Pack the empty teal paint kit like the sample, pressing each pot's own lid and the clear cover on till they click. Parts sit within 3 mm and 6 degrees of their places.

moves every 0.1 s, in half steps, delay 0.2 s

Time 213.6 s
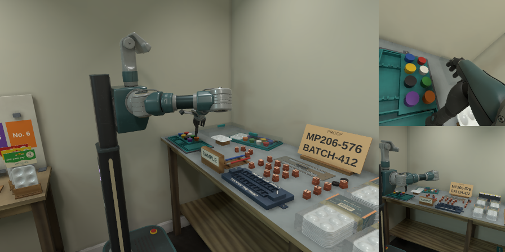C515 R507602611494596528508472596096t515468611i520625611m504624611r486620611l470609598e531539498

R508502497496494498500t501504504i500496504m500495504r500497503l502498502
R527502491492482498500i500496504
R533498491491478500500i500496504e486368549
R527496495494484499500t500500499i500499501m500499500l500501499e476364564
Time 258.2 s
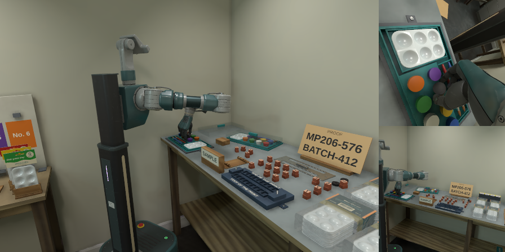C515 R494614614503595532449529419016t515525625i515569625m507544572r490540564l479539558e539551551

R498486499m500500497r500500497l500500498
R497486501498500499500m500500497r500500497l500500498
R496484503494500495500
R494486504489500490500m500500497r500501497l500501498
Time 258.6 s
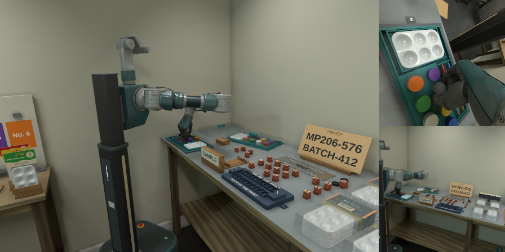C515 R494612614503595532450529419016t515525625i515568626m507544569r490540561l479540555e539550551

R491488505481498484500
R490492506476498480500m500500497r500501498l500501498
R489494510471498477500
R489498510470498475500e479488581
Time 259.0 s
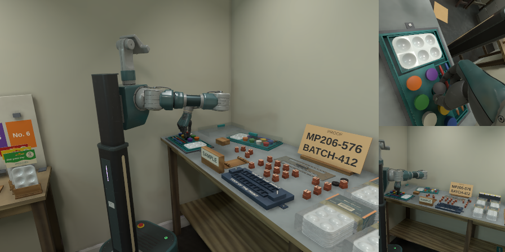C515 R493610614510597522452524416016t515525625i515568626m507544565r490541558l478541553e538549561

R489498510470498475500m500501499r500501499l500501499e473474585
R488500507470498475500e468460585
R488502507470498475500e465458583
R490504506472498475500m500501499r499501499
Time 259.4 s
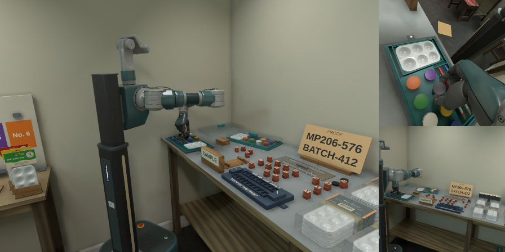C515 R492609616527596503457514411016t515525625i515568626m507544563r490542557l478542551e532544578

R492502507473498478500
R490504506474498481500
R491504505479498483500
R494504504486498487500
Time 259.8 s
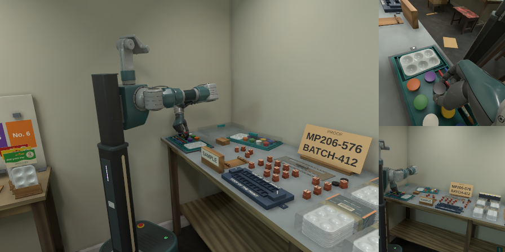C515 R491610617543589484460503408017t515525625i515568626m507545562r490542556l478542551e524542592

R496502500493498492500
hold
hold
hold
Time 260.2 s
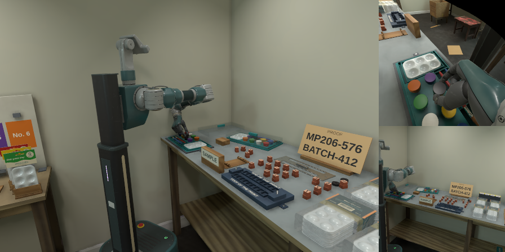C515 R491610617550584477461498408017t515525625i515568626m507545562r490543556l478542551e521543596

hold
R501498503499500506500
R505498504498500513500e504490495
R504500502
R500502500e498484504
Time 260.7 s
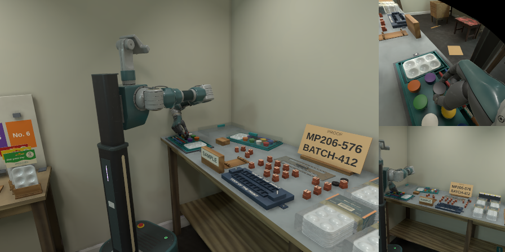C515 R491610617548585477462496408017t515525625i515568626m507545562r490543556l478542551e522542595

R496506500
R497510501
R498514499
R498512499
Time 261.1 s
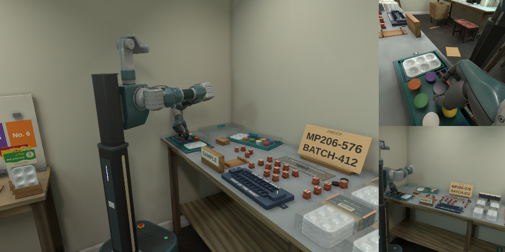C515 R491611618545586477462495408017t515525625i515568626m507545562r490543556l478542551e521541596

R497510501
R497508501
hold
hold
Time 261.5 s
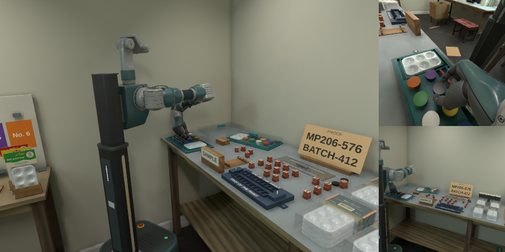C515 R491614618545586477462495408016t516526625i515569626m507545562r490543556l478542551e521542596

hold
hold
hold
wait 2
Rt500505499i501495499
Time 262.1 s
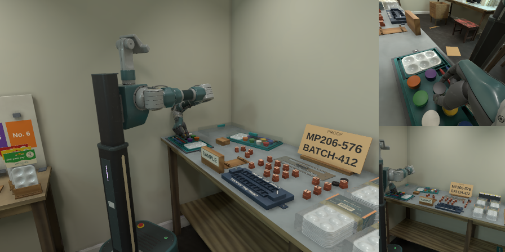C515 R491614618545586477462495408017t515526625i515569626m507545562r490543556l478542551e521542596

Rt501500500i500499500
Rt500499500i500501500
Rt500498500i500501500
R496498500t500498500i500502500
Rt500497500i500502500
Rt500496500i500504500m500499504r500500503l501498502
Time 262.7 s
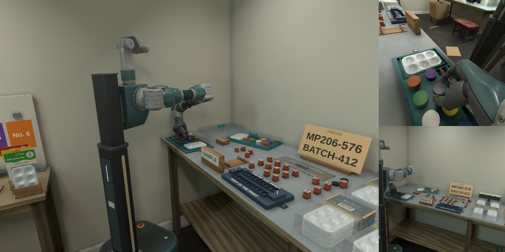C515 R491614618545586477462495408020t515524625i515571626m507545562r490543556l478542551e521542596

R498500499i500502500m500499506r500499503l500499502
Rm500500506r500498507l500499504
Rm500500506r500500504l500499503
R498496499m500499505r500500503l501498504
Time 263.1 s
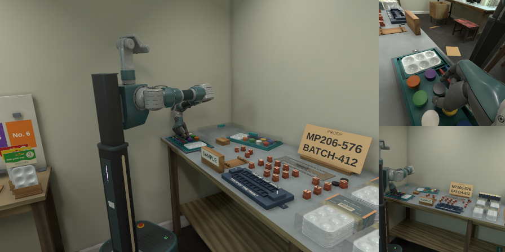C515 R491614618545586477462495408024t515520625i515574626m507544567r490542559l478541553e521542596

R498488499m500499504r500500502l501499504
R498478499501502503500r500500502l501499503
R498470499505504507500r500500502
R500464500510506516500l500500501e503420488
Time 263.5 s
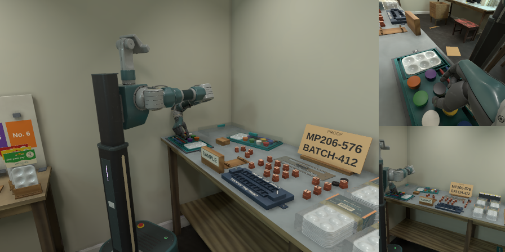C515 R491613618545586477462495408024t515520625i515574626m507543573r490541564l479539558e521541596

R504462500516508523500r500499501e513420473
R506462501518508527500r500499501e528456451
R506468496518510531500e539494437
R508474497518510531500
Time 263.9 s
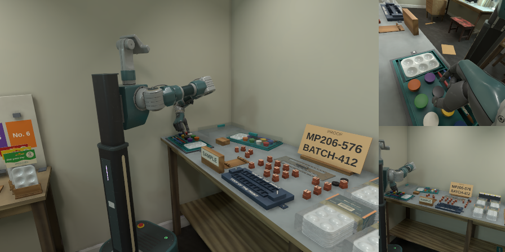C515 R491606618533593482458497409024t515520625i515574626m507543574r490541565l478539559e525530589

R507480499517510528500
R504488500517510528500
R503492499517508526500
R503496499513506519500
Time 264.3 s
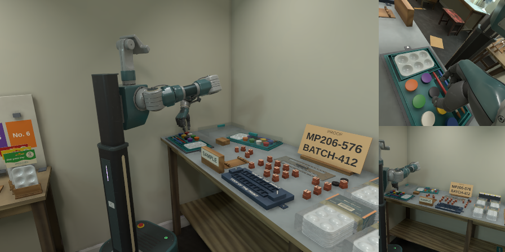C515 R493602618512599492452499412024t515520625i515574626m507543574r490540566l478539559e532530577

hold
hold
hold
hold
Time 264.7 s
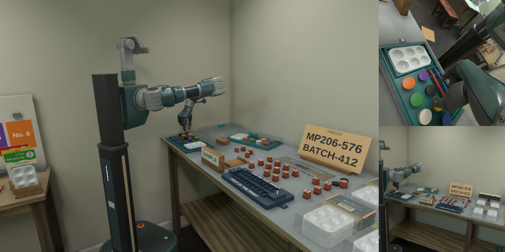C515 R493601618500600499449499414024t515520625i515574626m507543574r490540566l478539559e534531572

hold
Rt500497501i501505501m499500505
Rt499487501i501515501m499503521
Rt500477500i504522500m498525542
Rt500474498i507524498m499549544
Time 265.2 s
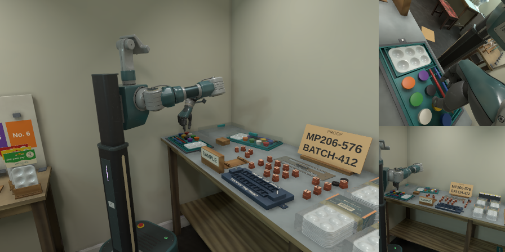C515 R493601618500600499449499414028t515517625i515578627m506543578r490540566l478539559e534531572

Rt500481497i507516497m500550527
Rm502535506
Rm502519499
hold
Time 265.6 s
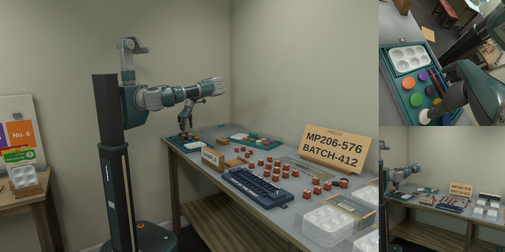C515 R493601618500600499449499414094t515489624i523604625m505593626r490540566l478539559e534531572

R501500503500504500500t500502501i500493501m500496500
R519500516500522500500t500508501i500487501m500487500
R541500531500542500500t500512501i500485501m500488500
R561498545500560500500t500513501i500487500m500488500
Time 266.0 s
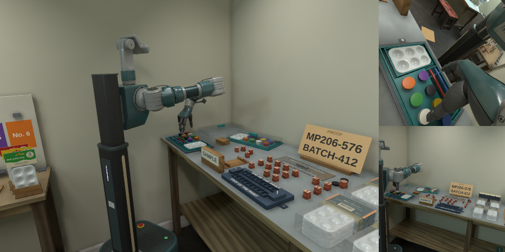C515 R493601619500600499447499415096t515489623i523600625m506601625r490540566l478539559e534532572

R572498552500570500500i500488500m500488500
R577498557501576498500i500488500m500488500
R575498556501576498500t500503498i500488500m500488500
R575498556501576498500t500508499i500490500m500488500
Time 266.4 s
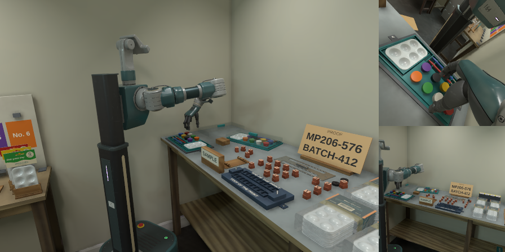C515 R506601629499600498416499445065t515504625i523582625m506584625r490540566l478539559e536534569

R575498556501574498500t500511500i500495500m500495500e500504500
R574498558501574498500t500512500i500497500m500496500e498502504
R574498558501576498500t500512500
R574498558501576498500t500501500i500498500m500498500
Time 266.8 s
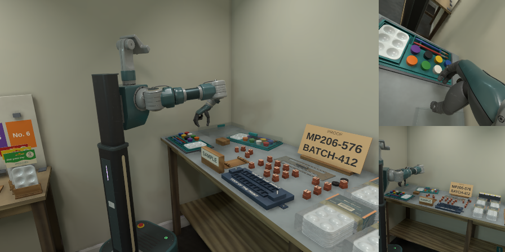C515 R522601640500600498400499496044t515513624i523571625m506573625r490540566l478539560e536535568

R575498556501576498500t500504499i500496499m500496499r500500498l501500498
R573498555503574499500t500504500i501500500m500499500r500500501l501500500
R573500557504574497500t500504500i500499500m500499500r500500501
R573500557502574496500t500501500i500502500m500502500l500500501
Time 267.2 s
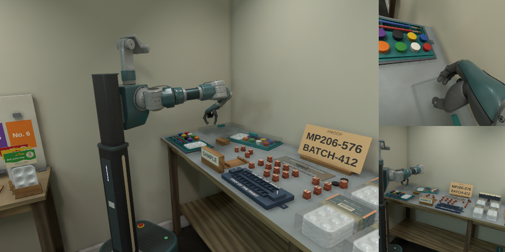C515 R538601653499600498412500548033t515520624i523568625m506569625r490540565l479539559e535536570

R571502556501572498500t500501500m500501500
R560504546501556498500i500502500
R543508536501536498500
R522506519
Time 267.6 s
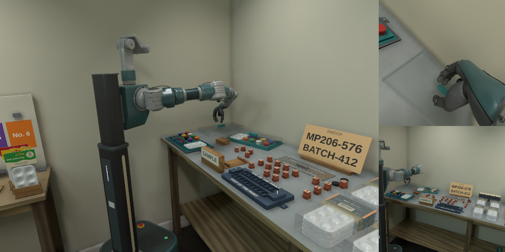C515 R553602664499600499447501585032t515523624i524570625m506570625r490540566l479539560e533537575

R504502506501506498500
hold
hold
hold
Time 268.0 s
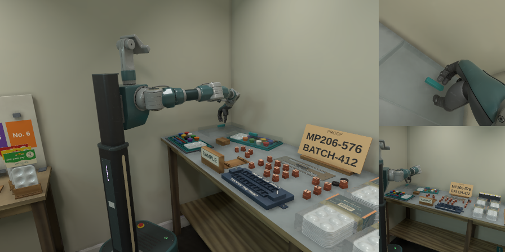C515 R558603668499600499457501590032t515524624i524570625m506570625r490540566l479539560e532538577

hold
R496498500
R496498500
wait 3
R489502515500498500500
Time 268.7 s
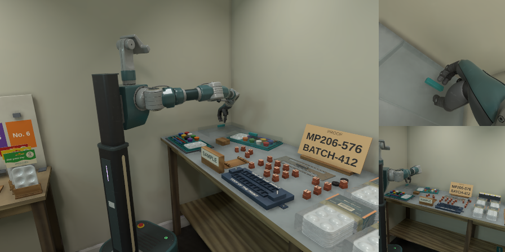C515 R558603668500600499457501590032t515524624i524570625m506570625r490540566l479539560e532538578

R482510529
R483528527
R490542511500498500500
R496542498
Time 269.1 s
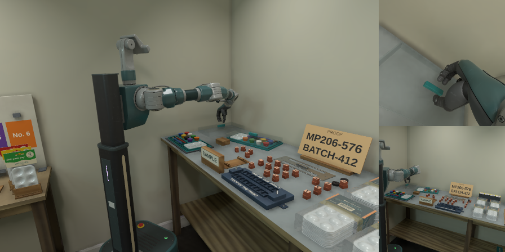C515 R555606672500600499456501590032t515524624i524570625m506570625r490540566l479539560e530541583

R497528496
R496512498
hold
hold
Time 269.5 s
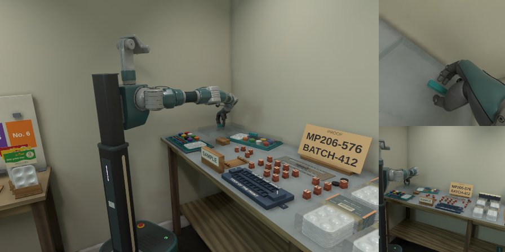C515 R555612672499600499455501590032t515524624i524570625m506570625r490540566l479539560e529545584

hold
hold
hold
R497498496
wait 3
Rt500502500i500498500m500498500
Rt500505500i500496500m500496500
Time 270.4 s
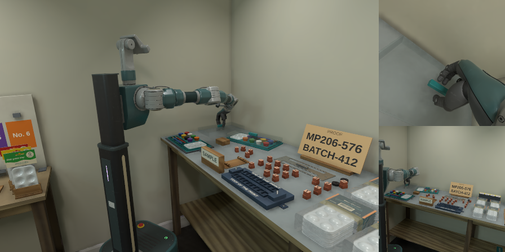C515 R555612672499600499455501590032t515524624i524570625m506570625r490540566l479539560e529545584

Rm500496500
Rt500504500i500496500m500496500
Rt500504500i500496500m500496500
Rt500504500i500496500m500496500
Rt500504500i500496500m500496500
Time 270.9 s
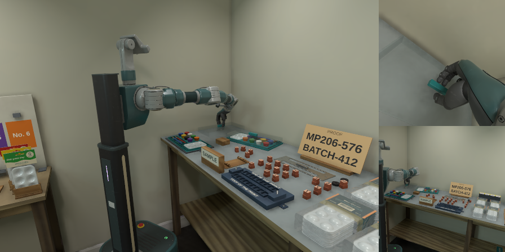C515 R555612672499600499455501590022t515529624i524565625m506565625r490540566l479539560e529545584

Rt500504500i500496500m500496500
Rt500504500i500496500m500501500
Rt500504500i500496500
Rt500503499i500499499m500498499
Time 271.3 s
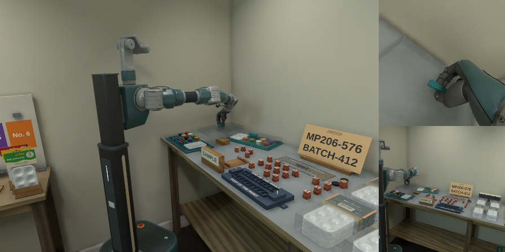C515 R555612672499600499455501590013t515533624i524561625m506561625r490540566l479539560e529545584

Rt501510496i499495498m500493498r500500498l500500498
Rt501518493i498491496m500490496r500500497l501500497
Rt502520492i498490496m499490496r500500497
R496494498r500500497l501501497
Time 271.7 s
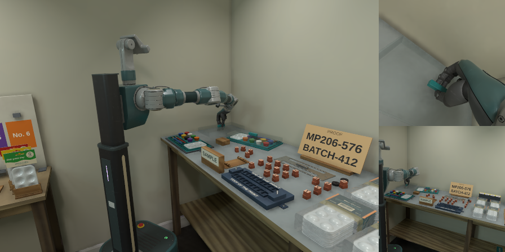C515 R555612672499600499455501590009t516535624i524560625m507560625r490540564l479539558e529545584

R496472498t502519493r500500497
R491448496r500500497l500500498
R476432480r500500497l500500498
R457432460e528436432
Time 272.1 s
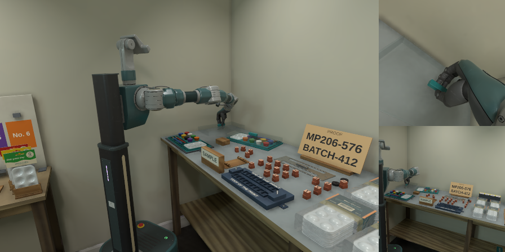C515 R555608672499600499455501590009t515536624i523560625m506559624r490540561l479540555e530542582

R439448438r500501497l500501498
R425468424
R422488418
R425496420499496502500r500501499l500501499
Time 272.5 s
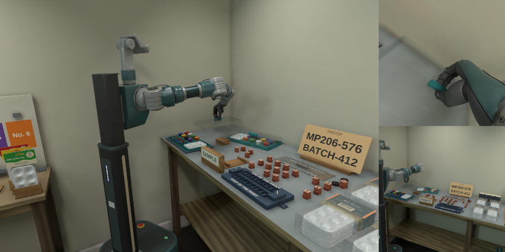C515 R545597661500600499456501590009t515536624i523559625m506559624r490541557l479540552e536529564

R437500428499480502500
R446500437500462500500
R452500444500450500500t501519493r499501499
R453500446497446501500
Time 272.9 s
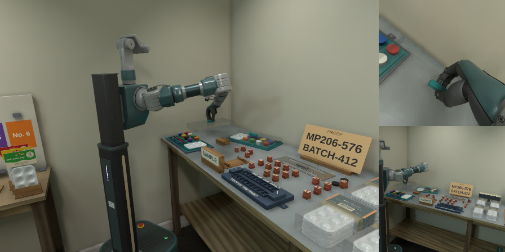C515 R533597646500600499445501583009t515536624i523560625m506559624r490541557l478541551e539527549

R451498450497444501500
R449498453499444502500
R449500453500446500500
R449500453500446500500
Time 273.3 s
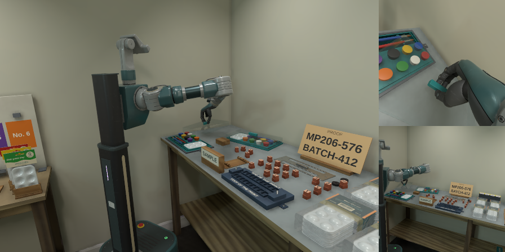C515 R523597635500600499417500556009t515536624i523559625m506559625r489542556l478542551e539530546

R449500453499446502500
R446500454499446502500
R447500457498446499500e499498511
R447500459498446499500e498492513
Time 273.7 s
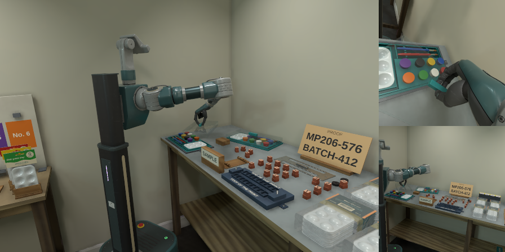C515 R514597625500600499402500521009t515536624i523559625m506559625r489542556l478542551e539531545

R445502462499446502500
R444504464499446502500
R444508464500446500500
R446508465498450499500
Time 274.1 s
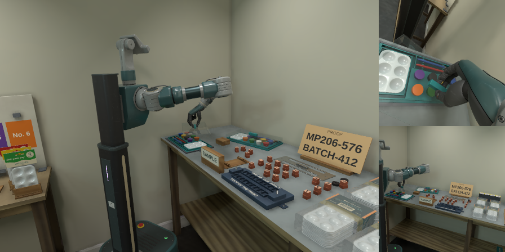C515 R503598617499600499401499483009t515536624i523559625m506559625r489542556l478542551e539530548

R452514470498462499500
R463516476500476500500
R478512485
R492504494500496500500
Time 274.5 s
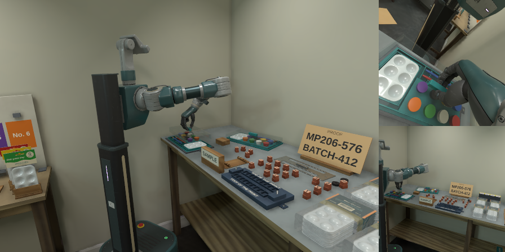C515 R494600611500600499410500456009t515536624i523559625m506559625r489542556l478542551e539531552

hold
hold
hold
hold
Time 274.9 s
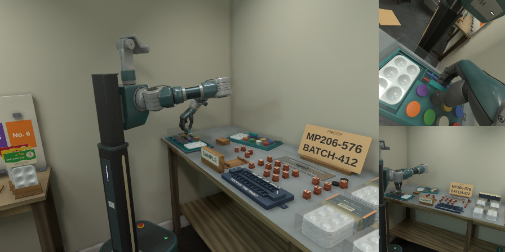C515 R493601610500600499411499454009t515536624i523559625m506559625r489542556l478542551e539531552

hold
R497500501
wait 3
R495506497502500496500
R491516496504500491500
R491522496504500491500
R493522497503500493500
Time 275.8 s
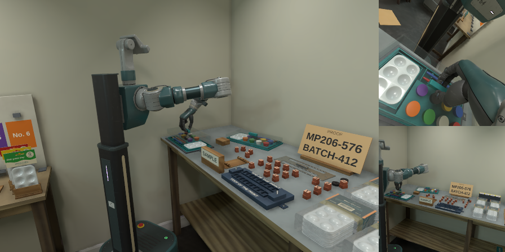C515 R493602610501600500411501455009t515536624i523559625m506559625r489542556l478542551e539531553

R496518498
R498514499501500498500
R504510502e500496500
R507504503e500496500
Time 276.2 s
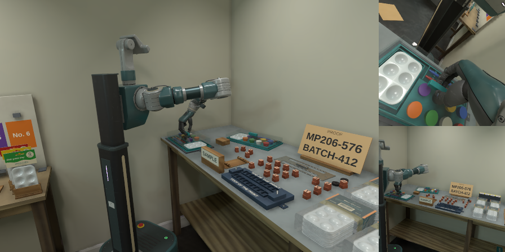C515 R492606610506600502411506455009t515536624i523559625m506559625r489542556l478542551e539532553

R508502506499500502500
R505504504497500505500
R503506504497500507500
R502506501497500507500
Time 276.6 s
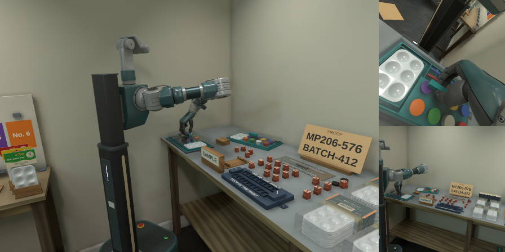C515 R494608611505600501411505455009t515536624i523560625m506559625r489542556l478542551e539532554

R500506500
R496504498499500502500
hold
hold
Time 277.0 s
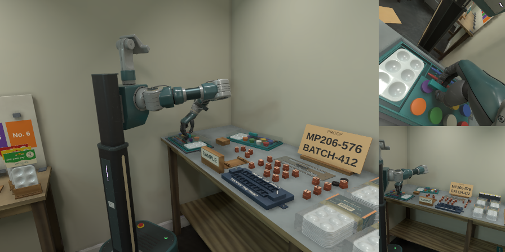C515 R494609611500600499411500455009t515536624i523559624m506559625r489542556l478542551e539534554

hold
R497506501
R497514501
R498518499
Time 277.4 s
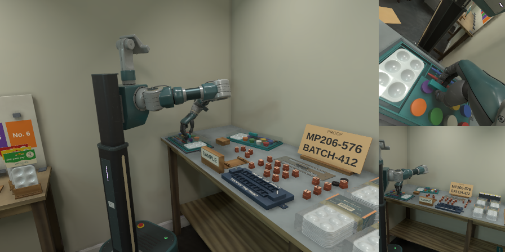C515 R494610611500600499411499455009t515536624i523560625m506559625r489542556l478542551e539534554

R498524499
R498530499
R498534499
hold
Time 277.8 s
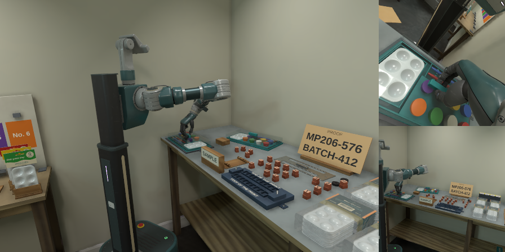C515 R494610611500600500411500455009t515536624i523560624m506560625r489542556l478542551e539534555

hold
R500522500
R500512500
R500502500
R498494499
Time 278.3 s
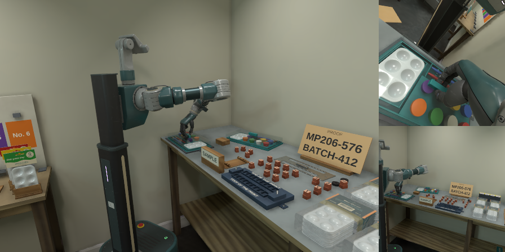C515 R494610611501600500411500455009t515536623i523560624m506560625r489542556l478542551e539534555

hold
R497494501
hold
hold
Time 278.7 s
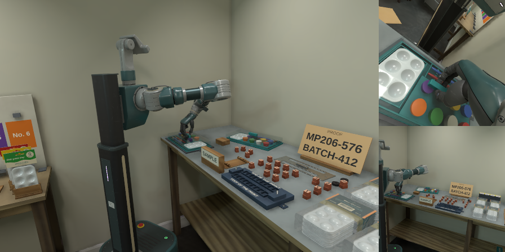C515 R494609611500600499411499455009t515536624i523560625m506560625r489542556l478542551e539534554

hold
R498500499t502514495i499493498m500493497r500501500
R498504499t500505498i500498499m500498499
Rt500499500i500501500m500501500r500499500
Rt500499500i500501500m500501500r500499500
Rt500498500i500501500m500501500
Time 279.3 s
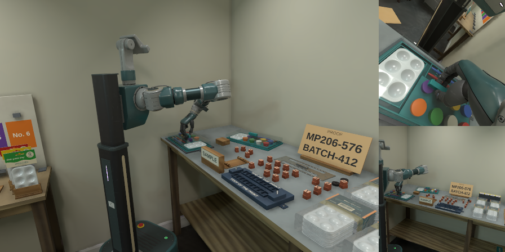C515 R494610611500600499411499455011t515535624i524561625m506561625r490542556l478542551e539534554

Rt500497500i500502500m500502500
Rt500492500i500506500m500506500r500500501l500499501
R496496498t500485500i500514500m500512500r500498503l500499504
R496476500t500477500i500521500m500515500r500499506l500499503
R496452498t500485500i500514500l501499506
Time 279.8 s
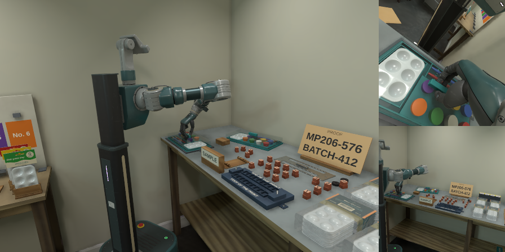C515 R494610611500600499411500455021t515530624i524566625m506566625r490541557l478541552e539534554

R500430491t500494500i500503500r500500503l501499504
R505420480t500501500r500500502l501499503e499466466
R514424462r500500502
R522436444r500500502l500500501
